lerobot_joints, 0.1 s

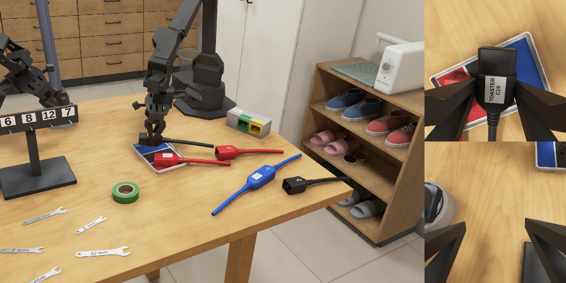R joints 71 2 112 25 39 134, 151 -38 130, -10 53 -84, 98 20 0, 60. L joints 51 8 113 3 56 115, 283 178 60, 0 -7 -100, -91 41 -3, 35. Camera 1174 -227 619, -72 48 -50, 51 86 8
{"right_j1.pos": 70.9, "right_j2.pos": 2.1, "right_j3.pos": 112.3, "right_j4.pos": 25.2, "right_j5.pos": 39.5, "right_j6.pos": 133.7, "right_grip.pos": 91, "left_j1.pos": 51.1, "left_j2.pos": 7.7, "left_j3.pos": 113.3, "left_j4.pos": 3.3, "left_j5.pos": 55.9, "left_j6.pos": 115.1, "left_grip.pos": 53}

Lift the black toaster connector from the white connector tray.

{"right_j1.pos": 70.9, "right_j2.pos": 2.1, "right_j3.pos": 112.3, "right_j4.pos": 25.2, "right_j5.pos": 39.5, "right_j6.pos": 133.7, "right_grip.pos": 91, "left_j1.pos": 53.7, "left_j2.pos": 7.0, "left_j3.pos": 109.6, "left_j4.pos": 1.9, "left_j5.pos": 60.9, "left_j6.pos": 115.4, "left_grip.pos": 46}
